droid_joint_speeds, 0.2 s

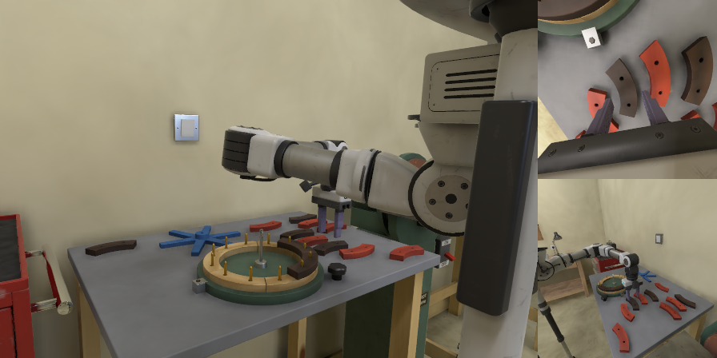R joints -27 96 92 106 85 86 11, 678 -218 57, 0 0 -100, 100 0 0, 50. Torso joints 643. Base. Camera -7 499 351, 80 -58 -15, -59 -81 3

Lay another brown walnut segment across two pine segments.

[0.00, 0.01, 0.01, 0.03, 0.03, -0.01, -0.06, 0.55, 0.000, 0.000, 0.000, 0.00]
